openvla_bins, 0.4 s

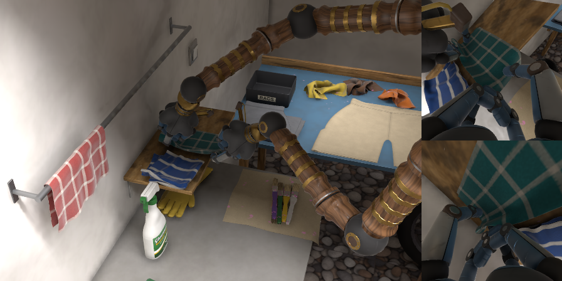R -145 0 1816, -33 55 77, -38 67 -64, 24, tips 0 -42 180, -26 0 110, 0 2 173, 17 0 141. L 28 31 1771, -55 27 79, 49 -66 57, 55, tips 0 47 176, -27 0 110, 0 -27 179, 14 0 140. Base. Camera 2206, -1 -81 -59

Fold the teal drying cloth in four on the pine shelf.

127 124 121 128 128 128 40 128 127 126 128 128 128 128 128 128 128 128 128 129 132 123 128 128 128 72 128 128 128 128 128 128 128 128 128 128 128 128 128 128 128
